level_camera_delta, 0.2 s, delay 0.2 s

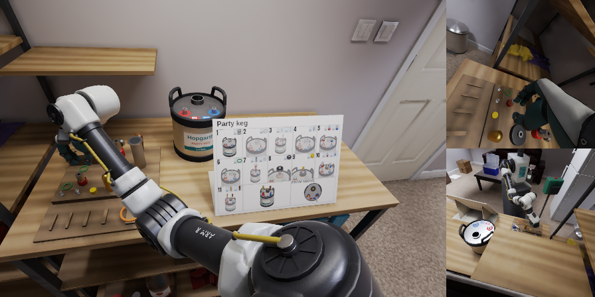R -373 464 449, 0 100 0, -98 0 17, 20, tips 15 30 124, 24 64 126, 6 65 125, -10 40 66, -21 39 60. Base. Head -56 38. Camera 609, 5 65 76, 100 -7 0

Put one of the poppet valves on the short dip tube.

R436545468500503500499t500500500i500500500m500500500r500500500l500500500 B500500500
